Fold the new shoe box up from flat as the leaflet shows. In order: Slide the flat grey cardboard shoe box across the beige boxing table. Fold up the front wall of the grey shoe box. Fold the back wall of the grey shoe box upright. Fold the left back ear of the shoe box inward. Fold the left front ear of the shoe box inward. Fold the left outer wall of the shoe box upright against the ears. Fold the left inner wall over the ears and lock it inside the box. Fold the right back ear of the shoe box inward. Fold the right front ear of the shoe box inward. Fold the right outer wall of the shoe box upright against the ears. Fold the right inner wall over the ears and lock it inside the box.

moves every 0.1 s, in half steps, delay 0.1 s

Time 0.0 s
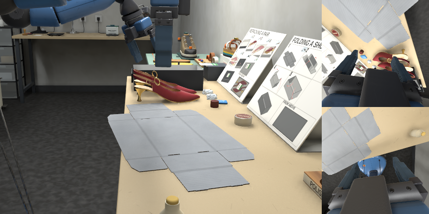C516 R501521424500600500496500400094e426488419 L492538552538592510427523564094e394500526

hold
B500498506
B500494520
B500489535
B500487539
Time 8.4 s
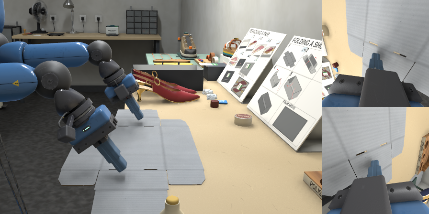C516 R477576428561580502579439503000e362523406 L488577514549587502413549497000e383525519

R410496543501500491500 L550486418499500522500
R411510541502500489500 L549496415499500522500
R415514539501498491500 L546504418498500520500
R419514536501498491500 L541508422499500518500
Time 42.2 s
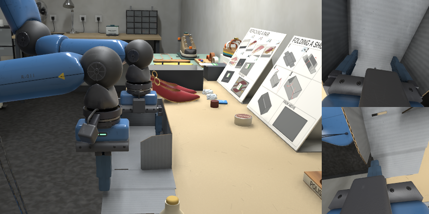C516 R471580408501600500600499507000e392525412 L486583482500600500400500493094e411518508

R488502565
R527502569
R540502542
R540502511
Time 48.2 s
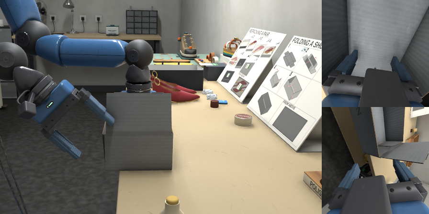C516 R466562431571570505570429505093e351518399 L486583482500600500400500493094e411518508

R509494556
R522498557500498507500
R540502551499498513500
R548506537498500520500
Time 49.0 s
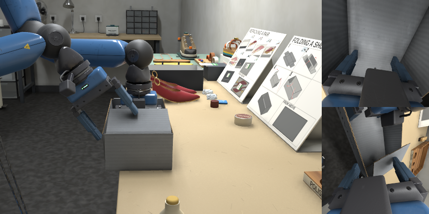C516 R477563449553585504585447505093e379525409 L486583482500600500400500493094e411518508

hold
hold
R504514498498500515500
R506526494498500531500
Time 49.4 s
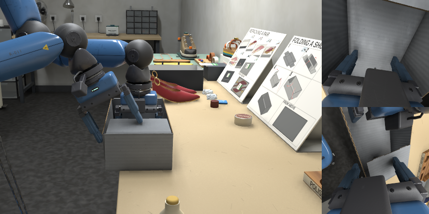C516 R477566450544590503589456506094e383526412 L486583482500600500400500493094e411518508

R509528489497502537500
R509528484497502537500
R507524481498500536500
R507522476499500534500
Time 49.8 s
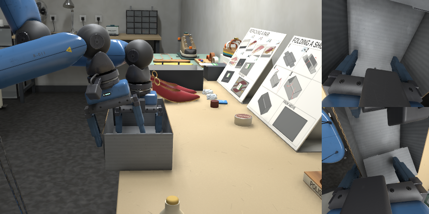C516 R478572447519598501598481506093e396525417 L486583482500600500400500493094e411518508

R505520471498500527500 L497524501
R505518471498500520500 L497528501
R504530477498500511500 L497530501
R505542484 L497532501
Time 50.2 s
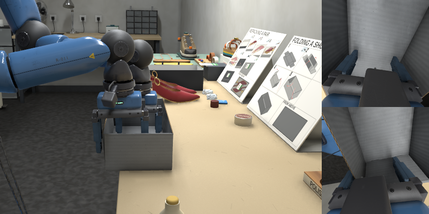C516 R479576442501600501600499507093e403523418 L486583482500600500400500493094e411518508

R503538474
R505522468 L498534503
R505498503500500500500 L506502497500500500500
hold
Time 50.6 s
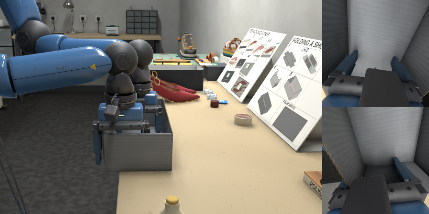C516 R479581439501600501600499508093e402524417 L486583481500600500400500493094e411518508

L505504499
hold
hold
L497512501
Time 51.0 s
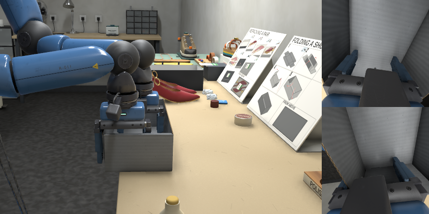C516 R479580441501600501600499508093e402524418 L487583481500600500400500493094e412518507

L497518501
R501504494499502502500 L498522503
R501506487499504502500 L498524503
R503506483499504502500 L498526503
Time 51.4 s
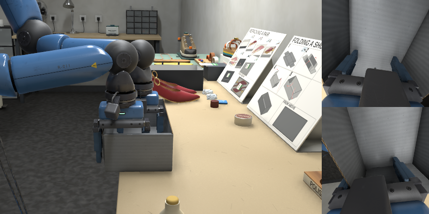C516 R479580440500600501600500507093e402523418 L487583481500600500400500493094e412517507

R504506481 L496528502
R505506480
R506506478
R507510481
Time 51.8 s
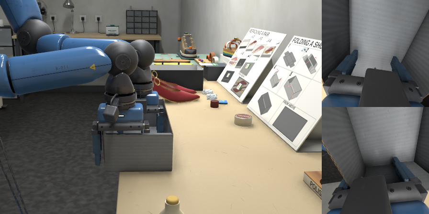C516 R479581438500600501600500508093e402524417 L487583481500600499400500493094e413517507

R506514482498506499500
R505522487 L497528505502500501500
R506530490500506500500
R505532491
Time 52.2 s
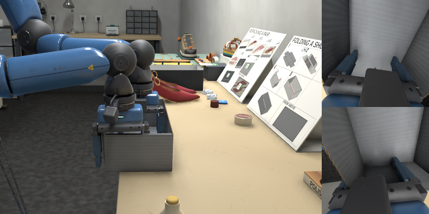C516 R479582437503600500600497509093e401524417 L487583480500600499400500493094e413517507

R503530495501508503500
R504530498
R503532499
R503532499
